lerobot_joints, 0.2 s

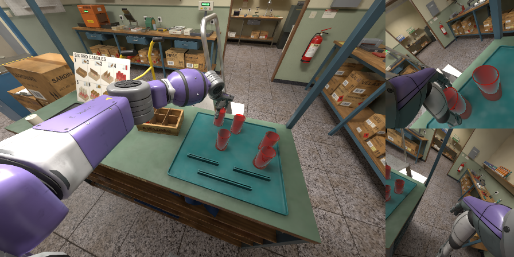R joints 125 115 -74 130 -94 84 -151, 301 -450 306, 0 0 -100, 97 -25 0, 96, tips 15 -12 123, 21 106 124, 4 106 125, -13 107 122. L joints 98 17 -88 54 64 -49 30, 688 62 87, 0 0 -100, -97 26 0, 68, tips 15 -5 125, 24 -88 125, 7 -88 125, -10 -40 66. Torso joints 478. Base. Camera 139 26 509, 66 23 -72, 32 -95 0
{"right_j1.pos": 124.9, "right_j2.pos": 114.9, "right_j3.pos": -74.3, "right_j4.pos": 129.7, "right_j5.pos": -94.1, "right_j6.pos": 83.9, "right_j7.pos": -151.3, "right_grip.pos": 100, "right_thumb_x.pos": 15.0, "right_thumb_y.pos": -12.0, "right_thumb_z.pos": 123.1, "right_index_x.pos": 21.1, "right_index_y.pos": 105.7, "right_index_z.pos": 124.2, "right_middle_x.pos": 4.0, "right_middle_y.pos": 106.3, "right_middle_z.pos": 125.3, "right_ring_x.pos": -12.5, "right_ring_y.pos": 106.7, "right_ring_z.pos": 121.6, "left_j1.pos": 98.0, "left_j2.pos": 16.9, "left_j3.pos": -87.5, "left_j4.pos": 54.3, "left_j5.pos": 63.6, "left_j6.pos": -49.0, "left_j7.pos": 30.4, "left_grip.pos": 71, "left_thumb_x.pos": 15.5, "left_thumb_y.pos": -5.1, "left_thumb_z.pos": 124.5, "left_index_x.pos": 24.1, "left_index_y.pos": -87.7, "left_index_z.pos": 125.2, "left_middle_x.pos": 6.6, "left_middle_y.pos": -88.0, "left_middle_z.pos": 125.2, "left_ring_x.pos": -9.9, "left_ring_y.pos": -40.1, "left_ring_z.pos": 65.9, "t1.pos": 477.6, "forward.pos": 0.0, "left.pos": 0.0, "turn_left.pos": 0.0}

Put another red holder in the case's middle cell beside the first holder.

{"right_j1.pos": 124.9, "right_j2.pos": 114.9, "right_j3.pos": -74.3, "right_j4.pos": 129.7, "right_j5.pos": -94.1, "right_j6.pos": 83.9, "right_j7.pos": -151.3, "right_grip.pos": 100, "right_thumb_x.pos": 14.9, "right_thumb_y.pos": -12.0, "right_thumb_z.pos": 123.1, "right_index_x.pos": 21.1, "right_index_y.pos": 105.6, "right_index_z.pos": 124.3, "right_middle_x.pos": 3.9, "right_middle_y.pos": 106.3, "right_middle_z.pos": 125.3, "right_ring_x.pos": -12.6, "right_ring_y.pos": 106.7, "right_ring_z.pos": 121.6, "left_j1.pos": 98.0, "left_j2.pos": 16.9, "left_j3.pos": -87.5, "left_j4.pos": 54.3, "left_j5.pos": 63.6, "left_j6.pos": -49.0, "left_j7.pos": 30.4, "left_grip.pos": 60, "left_thumb_x.pos": 15.5, "left_thumb_y.pos": -10.0, "left_thumb_z.pos": 124.5, "left_index_x.pos": 24.1, "left_index_y.pos": -81.8, "left_index_z.pos": 125.2, "left_middle_x.pos": 6.6, "left_middle_y.pos": -83.0, "left_middle_z.pos": 125.2, "left_ring_x.pos": -9.9, "left_ring_y.pos": -40.2, "left_ring_z.pos": 65.8, "t1.pos": 477.6, "forward.pos": 0.0, "left.pos": 0.0, "turn_left.pos": 0.0}
